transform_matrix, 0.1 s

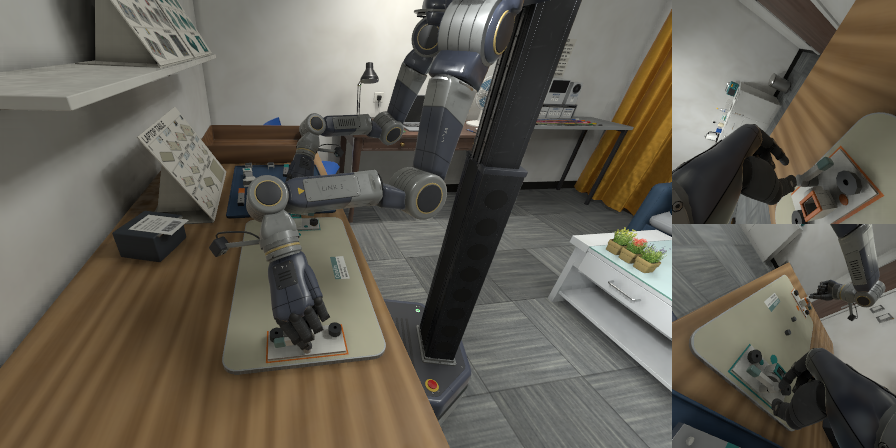R 443 42 874, 32 10 -94, -24 97 2, 6, tips 15 32 124, 16 62 126, 6 43 74, -10 40 66, -21 39 60. L 328 530 874, -37 -3 -93, 21 -98 -5, 7, tips 15 -31 125, 15 -63 126, 7 -43 73, -10 -41 65, -22 -40 58. Base. Camera 269 874 1298, 5 -86 -51, -99 -9 5
right matrix: -0.916 -0.238 0.324 0.443 -0.218 0.971 0.095 0.042 -0.337 0.017 -0.941 0.874; gripper: 0.006; thumb: 0.015 0.032 0.124; index: 0.016 0.062 0.126; middle: 0.006 0.043 0.074; ring: -0.010 0.040 0.066; little: -0.021 0.039 0.060
left matrix: 0.905 0.215 -0.367 0.328 0.219 -0.975 -0.030 0.530 -0.365 -0.053 -0.930 0.874; gripper: 0.007; thumb: 0.015 -0.031 0.125; index: 0.015 -0.063 0.126; middle: 0.007 -0.043 0.073; ring: -0.010 -0.041 0.065; little: -0.022 -0.040 0.058
base: 0.000 0.000 0.000

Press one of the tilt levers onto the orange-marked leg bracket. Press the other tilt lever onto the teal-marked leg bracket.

right matrix: -0.916 -0.237 0.324 0.444 -0.218 0.971 0.096 0.042 -0.338 0.017 -0.941 0.867; index: 0.015 0.061 0.126; middle: 0.006 0.043 0.073
left matrix: 0.905 0.215 -0.368 0.326 0.220 -0.975 -0.029 0.530 -0.365 -0.055 -0.929 0.868; thumb: 0.014 -0.031 0.124; ring: -0.010 -0.040 0.065; little: -0.022 -0.039 0.059
